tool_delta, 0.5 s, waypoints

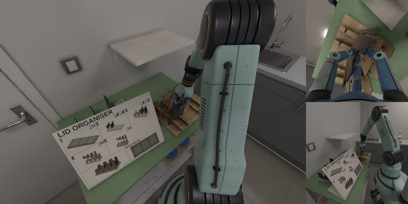R 146 552 502, -16 98 -12, -64 -1 77, 8, tips 0 -12 147, 12 7 147, -9 6 147. Base. Camera 685, 0 72 70, 100 0 0

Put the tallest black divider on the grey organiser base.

R505500478500500500527t500533476i463478466m537478463 B500500500
